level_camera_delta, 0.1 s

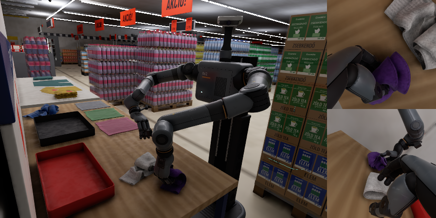R -84 436 933, 16 94 -30, 44 -34 -83, 50, tips 17 13 123, 27 80 125, 6 80 125, -16 80 121. L 47 487 695, 47 65 60, 39 -76 51, 13, tips 17 -35 122, 25 -65 124, 6 -65 124, -14 -61 121. Base. Camera 537, 1 29 96, 100 -4 0

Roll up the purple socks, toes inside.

R500500500500500500501t500500500i500500500m500500500r500500500 L495505493500500500487t500494498i500503499m500502499r500500500
